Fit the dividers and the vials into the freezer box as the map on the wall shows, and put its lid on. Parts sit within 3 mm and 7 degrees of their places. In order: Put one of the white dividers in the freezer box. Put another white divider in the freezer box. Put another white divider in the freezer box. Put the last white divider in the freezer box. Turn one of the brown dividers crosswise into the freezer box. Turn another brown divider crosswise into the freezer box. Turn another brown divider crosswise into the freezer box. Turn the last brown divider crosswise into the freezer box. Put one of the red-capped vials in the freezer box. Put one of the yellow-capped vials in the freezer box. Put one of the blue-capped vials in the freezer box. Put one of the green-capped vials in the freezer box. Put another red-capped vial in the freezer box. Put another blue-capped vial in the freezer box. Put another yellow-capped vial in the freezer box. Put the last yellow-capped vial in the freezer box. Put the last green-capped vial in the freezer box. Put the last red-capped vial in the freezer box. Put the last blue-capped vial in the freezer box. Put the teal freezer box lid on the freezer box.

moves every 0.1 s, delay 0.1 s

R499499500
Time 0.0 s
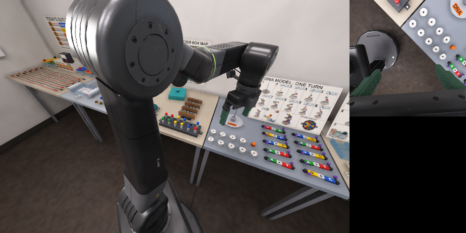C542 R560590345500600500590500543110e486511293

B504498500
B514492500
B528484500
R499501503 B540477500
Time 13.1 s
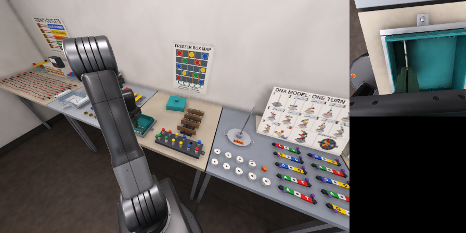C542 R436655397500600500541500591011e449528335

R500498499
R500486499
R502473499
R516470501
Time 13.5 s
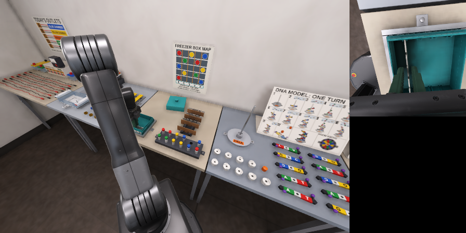C542 R436651397500600500541500591015e449527334

R533475504
R545485507
R550493507
R552498507
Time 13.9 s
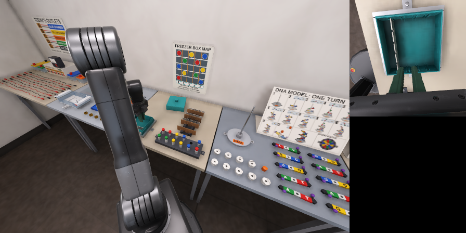C542 R451642399500600500541500591015e457523330

R551499506
R551500506
R551500507
R551500507
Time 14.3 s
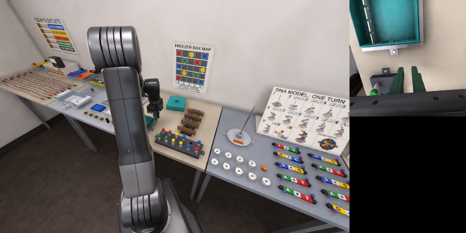C542 R474642403500600500541500591015e467523332

R551499507
R551499506
R551499506
R551499507
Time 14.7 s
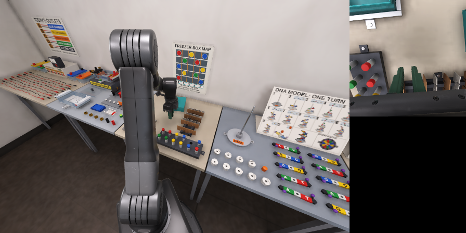C542 R496642406500600500541500591015e476525336

R550500507
R549501506
R547503506
R538506504
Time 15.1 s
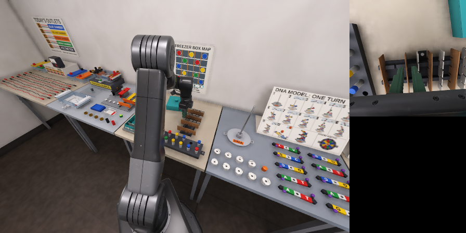C542 R519643409500600500541500591015e487528341

R526509503
R513509501
R504508500
hold
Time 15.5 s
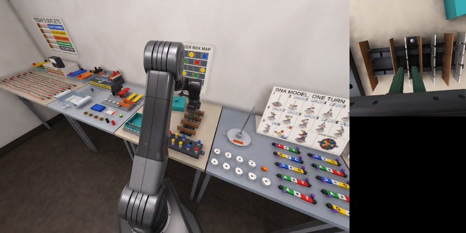C542 R528647411500600500541500591015e493533345

R499501499
hold
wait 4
R499498499
hold
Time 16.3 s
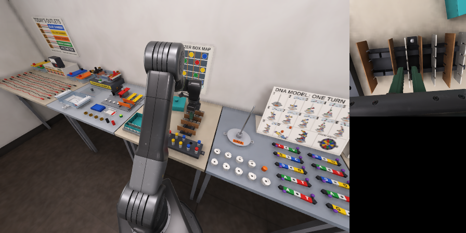C542 R528648411500600500541500591015e493533346

hold
hold
R499504499
R499509499
R499515499
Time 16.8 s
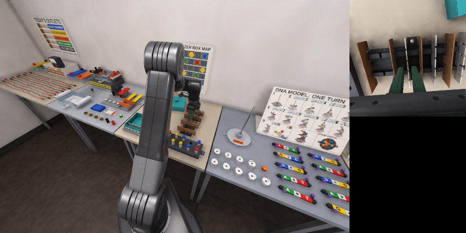C542 R528648411500600500541500591015e493533346

R499517499
R499515499
R500510499
R500505499
